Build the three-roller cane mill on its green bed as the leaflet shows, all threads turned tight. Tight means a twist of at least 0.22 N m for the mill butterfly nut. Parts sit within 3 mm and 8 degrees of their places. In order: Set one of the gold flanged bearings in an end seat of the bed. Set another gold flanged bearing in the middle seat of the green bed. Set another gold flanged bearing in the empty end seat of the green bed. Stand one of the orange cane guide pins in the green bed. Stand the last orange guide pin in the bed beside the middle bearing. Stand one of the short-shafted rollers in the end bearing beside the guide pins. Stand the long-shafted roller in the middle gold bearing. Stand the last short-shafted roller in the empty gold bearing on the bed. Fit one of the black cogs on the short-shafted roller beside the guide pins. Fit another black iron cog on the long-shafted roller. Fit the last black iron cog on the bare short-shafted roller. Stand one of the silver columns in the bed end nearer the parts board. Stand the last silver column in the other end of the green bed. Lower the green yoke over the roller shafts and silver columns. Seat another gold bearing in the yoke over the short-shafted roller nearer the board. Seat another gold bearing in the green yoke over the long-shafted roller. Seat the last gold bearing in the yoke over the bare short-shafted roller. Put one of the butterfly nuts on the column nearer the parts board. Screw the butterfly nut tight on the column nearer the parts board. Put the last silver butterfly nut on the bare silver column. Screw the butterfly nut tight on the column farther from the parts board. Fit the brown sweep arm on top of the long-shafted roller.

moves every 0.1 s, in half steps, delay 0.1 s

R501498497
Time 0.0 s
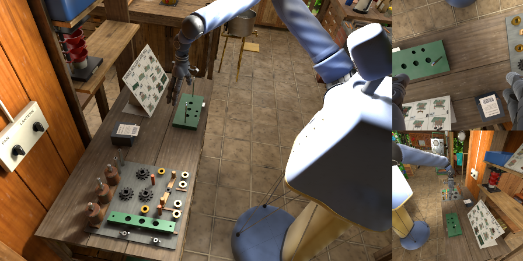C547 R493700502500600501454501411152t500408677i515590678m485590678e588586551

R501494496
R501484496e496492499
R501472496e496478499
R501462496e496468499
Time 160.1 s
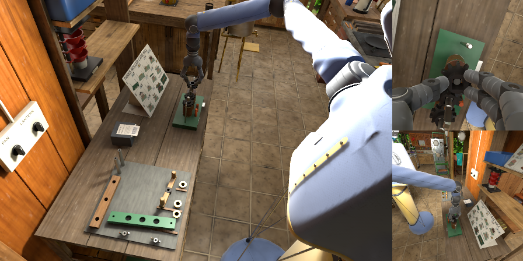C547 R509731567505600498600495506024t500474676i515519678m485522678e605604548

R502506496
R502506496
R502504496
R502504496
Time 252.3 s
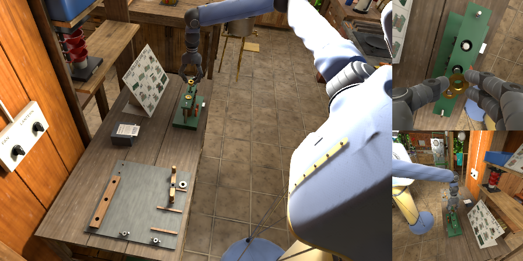C547 R506718551504600496599497510024t500475676i515520677m485523678e607598548

R503506498
R503506498
R502506496
R502506496
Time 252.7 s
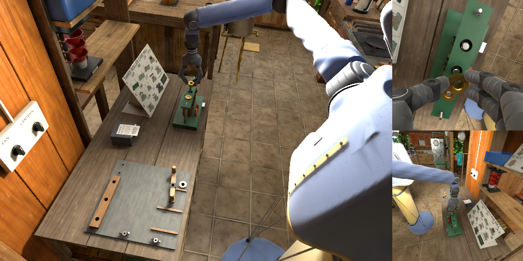C547 R507721552505600495599496510024t500475676i515520677m485523678e606599548

R500508497
R500508497
R502506496
R503506498
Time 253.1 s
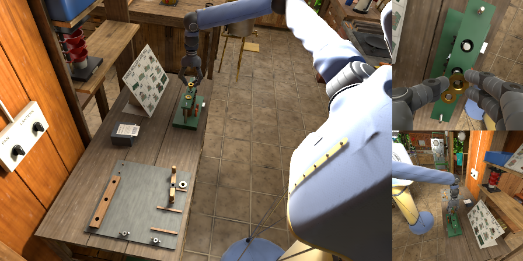C547 R507723552505600495599496510024t500475676i515520677m485523678e605600548

R503506498
R502506496
R502506496
R502506496
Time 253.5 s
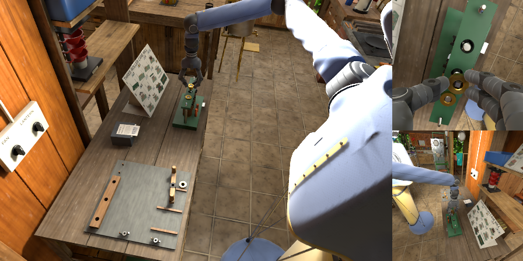C547 R507725552505600495599496510024t500475676i515520677m485523678e605601548

R500506497
R500506497
R502508496
R502508496
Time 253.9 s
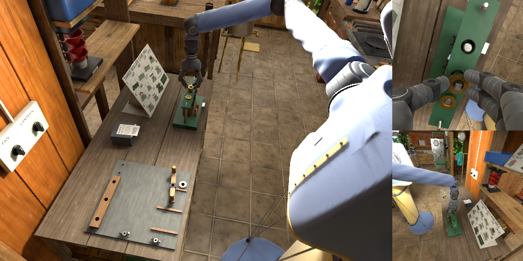C547 R507727552505600495599496510024t500475676i515520677m485523678e605602548

R503506498
R503506498
R502506496
R500506497i500488496m500481493
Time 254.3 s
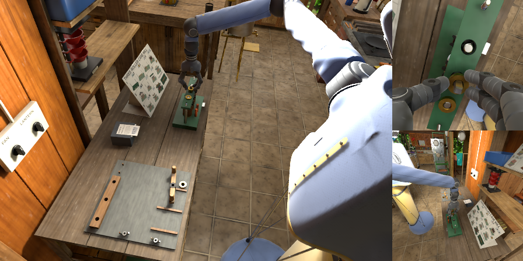C547 R507730552505600495599496510024t500475676i515520677m485523678e604603548

R500506497
R502506496
R502504496
hold
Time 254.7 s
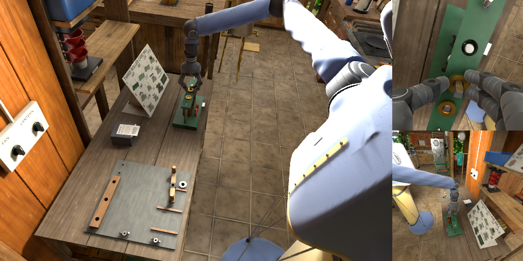C547 R507732551505600495599496510024t500475676i515520677m485523678e604604548

hold
hold
Rt500510497i500494498m500490497
Rt500501500i500499500m500499500
Rt500499500i500501500m500501500
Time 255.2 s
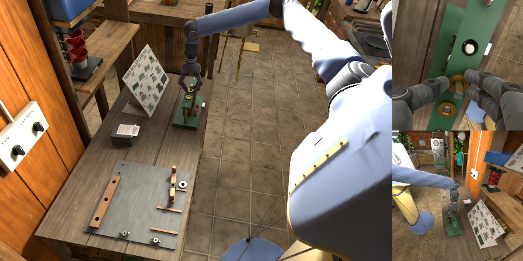C547 R507733551505600495599496510024t500475676i515520677m485523678e604604548

Rt500498500i500503500m500503500
Rt500497500i500503500m500503500
Rt500498500i500503500
Ri500505500m500503500
